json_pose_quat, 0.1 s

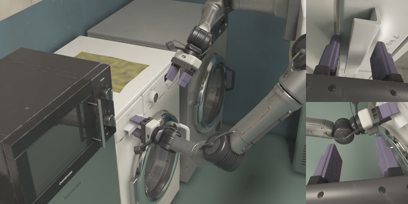R 480 -29 952, 41 53 -74, 79 -62 0, 54. L 639 1 756, 90 -44 4, -4 1 100, 48. Base. Camera 222 1423 1751, 20 -83 -52, -98 -21 -3
{"right": {"position": [0.480, -0.029, 0.952], "rotation": [0.157, -0.839, -0.409, -0.321], "gripper": 0.054}, "left": {"position": [0.639, 0.001, 0.756], "rotation": [0.609, 0.590, 0.365, 0.384], "gripper": 0.048}, "base": [0.000, 0.000, 0.000]}

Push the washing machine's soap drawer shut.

{"left": {"position": [0.620, 0.006, 0.756], "rotation": [0.606, 0.593, 0.365, 0.384]}}
